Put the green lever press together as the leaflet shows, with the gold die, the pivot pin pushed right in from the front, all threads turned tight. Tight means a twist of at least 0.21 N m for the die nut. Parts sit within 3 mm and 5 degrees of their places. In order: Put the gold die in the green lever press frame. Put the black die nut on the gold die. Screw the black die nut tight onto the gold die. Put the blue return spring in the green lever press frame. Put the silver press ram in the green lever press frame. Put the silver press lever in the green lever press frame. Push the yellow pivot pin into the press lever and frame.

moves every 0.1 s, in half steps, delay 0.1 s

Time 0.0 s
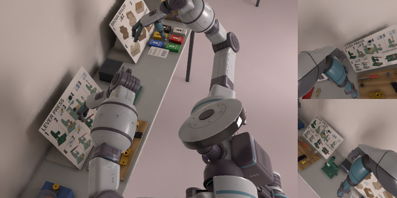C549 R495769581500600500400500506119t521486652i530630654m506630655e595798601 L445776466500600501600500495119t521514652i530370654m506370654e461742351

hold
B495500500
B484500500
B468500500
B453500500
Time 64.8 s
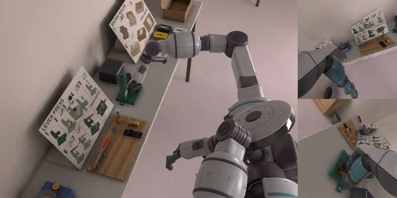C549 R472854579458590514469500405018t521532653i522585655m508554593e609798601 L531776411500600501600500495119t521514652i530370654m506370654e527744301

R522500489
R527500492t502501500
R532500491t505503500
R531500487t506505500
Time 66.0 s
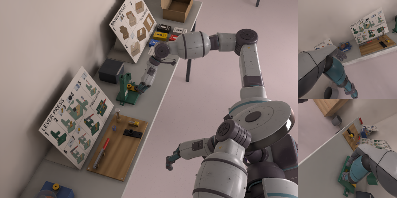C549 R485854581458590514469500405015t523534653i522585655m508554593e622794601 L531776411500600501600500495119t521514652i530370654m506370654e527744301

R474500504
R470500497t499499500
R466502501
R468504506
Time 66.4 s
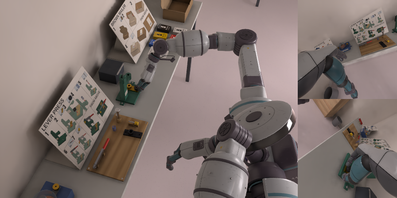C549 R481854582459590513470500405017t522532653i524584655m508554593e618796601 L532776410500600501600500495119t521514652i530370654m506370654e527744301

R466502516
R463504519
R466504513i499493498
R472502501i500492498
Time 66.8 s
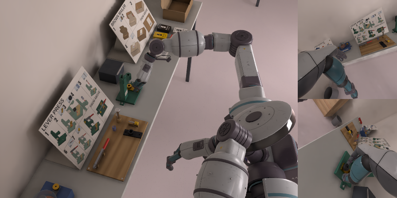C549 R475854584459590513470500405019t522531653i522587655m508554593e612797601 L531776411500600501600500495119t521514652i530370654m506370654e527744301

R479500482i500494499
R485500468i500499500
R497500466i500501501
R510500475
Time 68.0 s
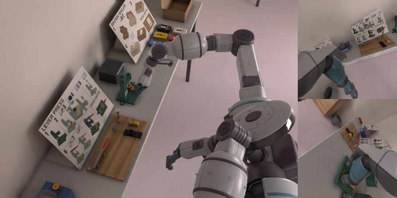C549 R481854575458590514469500405017t524532653i523584655m508554593e618795601 L531776411500600501600500495119t521514652i530370654m506370654e527744301

R503500534499484498500t500504499
R487502527496468495500t498498501
R475504520487448498500t497496501
R473504515480434501500
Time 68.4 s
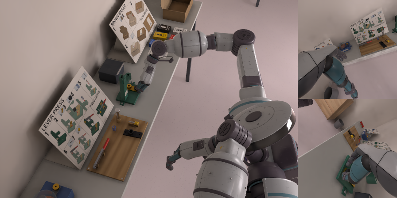C549 R480854580458590506483499401014t523535653i523584655m508554593e612798601 L532776411500600501600500495119t521514652i530370654m506370654e527744301

R481502514483426502500e392534498
R489500509493430501500t499499500
R494496502500454500500
R499500498
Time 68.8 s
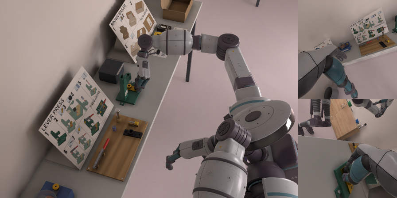C549 R478854581460589477531490405017t522532653i523584655m508554593e594803600 L531776411500600501600500495119t521514652i530370654m506370654e527744301

R500500500502496499500
hold
hold
R500500497500528497500
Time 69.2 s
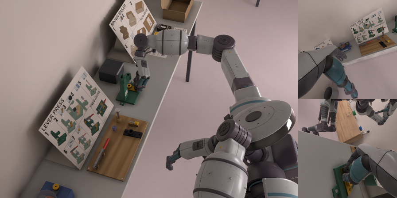C549 R478855581462589476534490407017t521532653i523584655m508554593e593803600 L532776411500600501600500495119t521514652i530370654m506370654e527744301

R499498493503554497500
R493496492513572499500
R482494492520574499500
R475494495517564501500
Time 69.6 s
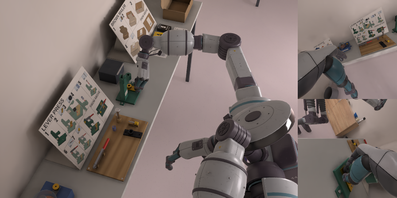C549 R476855581459591502491498400017t521532653i523584655m508554593e606800601 L532776411500600501600500495119t521514652i530370654m506370654e527744301

R473496502507548505500
R484500506501526504500
R495500504500510503500
R501500502500502503500
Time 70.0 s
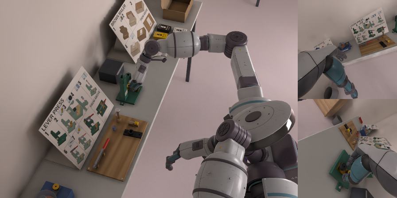C549 R472854581459590514470501405017t521532653i523584655m508554593e609799601 L531776411500600501600500495119t521514652i530370654m506370654e527744301

hold
hold
R496500493
R496502483
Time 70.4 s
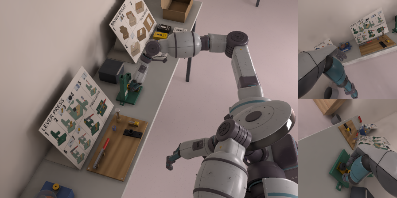C549 R472854581458590514469500405017t521532653i523584655m508554593e609798601 L531776411500600501600500495119t521514652i530370654m506370654e527744301

R502500477
R513500481
R522498489
R527500492
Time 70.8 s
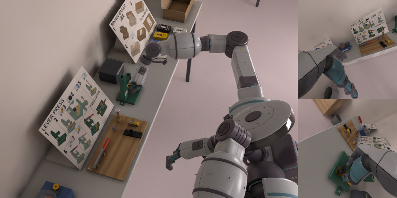C549 R473854578458590514469501405019t517530653i523584655m508554593e611798601 L531776411500600501600500495119t521514652i530370654m506370654e527744301

R530498492t505502500
R531498487t507504500
R526498478t508507500
R520500472t507508499
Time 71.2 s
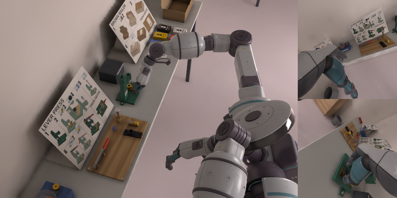C549 R478854577458590514470501405024t519525654i523584655m508554593e616796601 L531776411500600501600500495119t521514652i530370654m506370654e527744301

R518500479t505510499
R520500493t502511498
R522500531t499505499
R522500565t497499500
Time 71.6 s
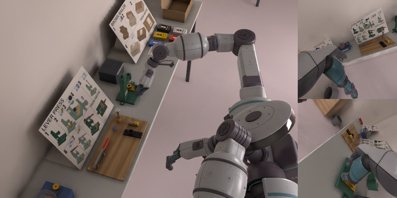C549 R482854574458590514470501405013t525536653i523584655m508554593e620794601 L531776411500600501600500495119t521514652i530370654m506370654e527744301

R508500562t497496501
R489500530
R476502503
R470500497t499499500
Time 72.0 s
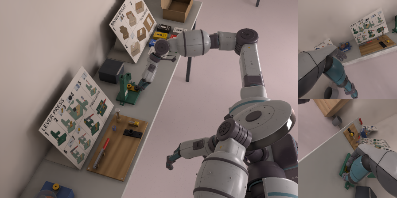C549 R484854583459590513470500405016t522533653i524584655m508554593e620794601 L532776411500600501600500495119t521514652i530370654m506370654e527744301

R466502501i498500500
R468502506
R465500515
R463502519i497499500
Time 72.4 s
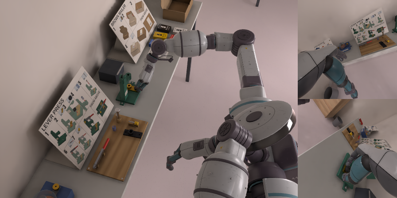C549 R479854582459590513471500404020t522532653i523590655m508554593e615796601 L532776410500600501600500495119t521514652i530370654m506370654e527744301

R466504513i498494500
R472502501i499492499
R479498482i499494499
R484498466i500499499
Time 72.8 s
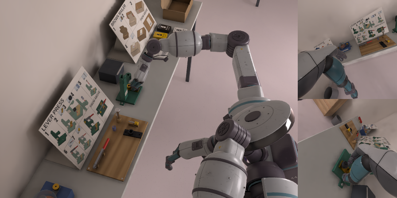C549 R473854584459590513470500405017t522532653i523584655m508554593e610798602 L531776411500600501600500495119t521514652i530370654m506370654e527744301

R497500466i500501500
R509500476
R522498489
R529498493
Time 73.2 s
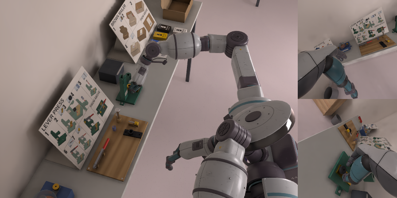C549 R473854578459590514469501405019t519530653i523584655m508554593e611798601 L531776411500600501600500495119t521514652i530370654m506370654e527744301

R532498491
R529498485t505504500
R526500478t507507499
R520500477t507509499e518500500
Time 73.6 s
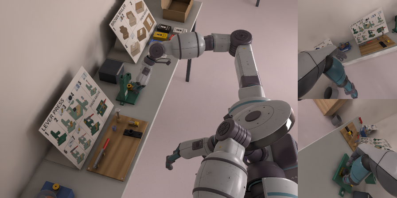C549 R478854577458590514469501405024t518525654i523584655m508554593e616796601 L531776411500600501600500495119t521514652i530370654m506370654e527744301

R520500499t506512498
R517500522499498498500t503511498
R504500531499484498500t500504499
R487502525497468497500t497498501
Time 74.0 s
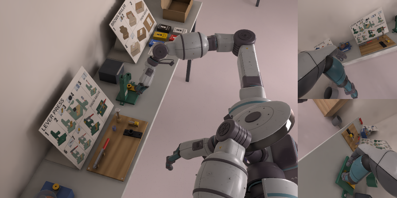C549 R482854578458590513471501404013t525536652i523584655m508554593e618796601 L531776410500600501600500495119t521514652i530370654m506370654e527745301

R475502520489448499500t497496501
R473504518480434501500
R481504514483428502500t499498500e392530498
R489502509492430499500
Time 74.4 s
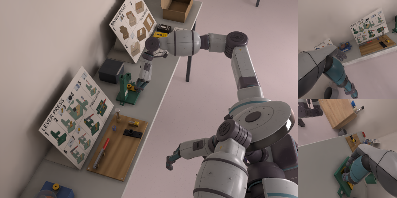C549 R478855581458589485514491402017t522532653i523584655m508554593e601802601 L531776411500600501600500495119t521514652i530370654m506370654e527744301

R494498502499454498500
hold
hold
hold
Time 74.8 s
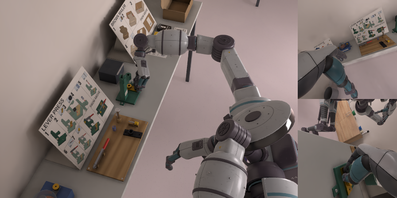C549 R477854581462589476534490406017t522532653i523584655m508554593e592804600 L531776411500600501600500495119t521514652i530370654m506370654e527744301

R500500500
R500500500500514500500
R502500496500540500500
R498498494507562499500
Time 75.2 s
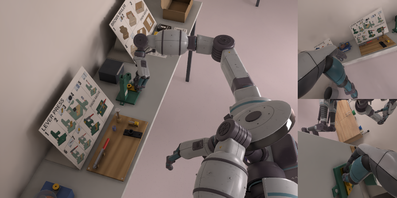C549 R477855581461590479528490404017t522532653i523584655m508554593e597803601 L531776411500600501600500495119t521514652i530370654m506370654e527744301

R489494494519574497500
R479492494520570499500
R473496500511556504500
R479500503504536507500
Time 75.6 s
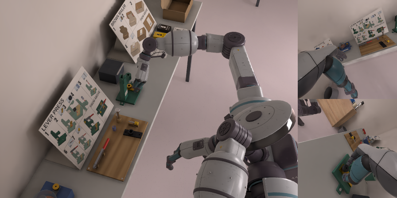C549 R474854581460591508481501402017t522532653i523584655m508554593e608799601 L532776411500600501600500495119t521514652i530370654m506370654e527744301

R490502504501518504500
R498498501500506503500
hold
hold
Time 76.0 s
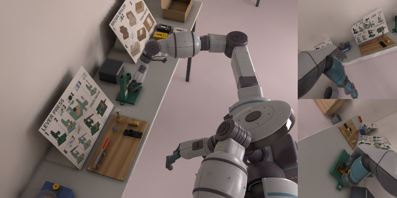C549 R472854582459590514469501405017t522532653i523584655m508554593e609798601 L531776411500600501600500495119t521514652i530370654m506370654e527744301

R496502493
R495502486
R503502479
R513500481
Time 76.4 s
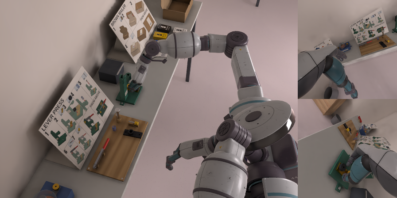C549 R472854579459590514469501405017t522532653i523584655m508554593e609799601 L531776411500600501600500495119t521514652i530370654m506370654e527744301

R522498486
R526498493
R529498491t503503500
R529498488t505505500
